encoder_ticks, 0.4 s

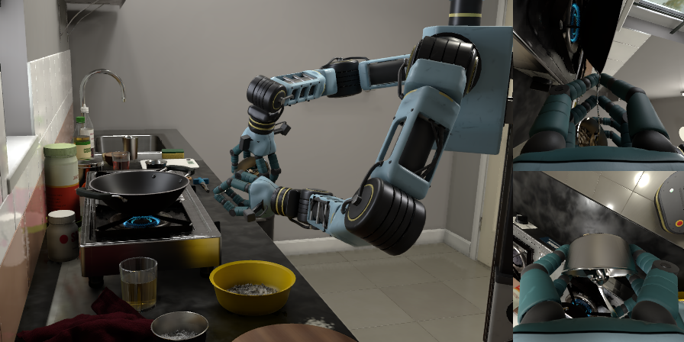R joints 80 2 -91 79 -118 99 102, 496 7 182, 25 -28 -93, -85 40 -35, 72, tips 19 -43 131, 19 45 131, -19 47 131, -19 -45 131. L joints 9 43 -57 113 112 49 114, 513 133 175, 99 -15 0, 3 21 98, 0, tips 18 7 132, 19 -5 130, -19 -7 130, -19 5 130. Torso joints 811. Camera 10 1209 493, 36 -91 -22, -93 -37 2
2956,2076,1013,2942,705,3178,3211,72,19,-43,131,19,45,131,-19,47,131,-19,-45,131,2153,2539,1400,3334,3327,2608,3351,0,18,7,132,19,-5,130,-19,-7,130,-19,5,130,811

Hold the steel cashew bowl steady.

2951,2104,1024,2974,701,3152,3221,57,19,-28,130,19,22,129,-19,23,129,-19,-21,129,2144,2563,1417,3335,3326,2592,3401,0,19,-15,120,19,25,108,-19,22,111,-19,-18,116,811
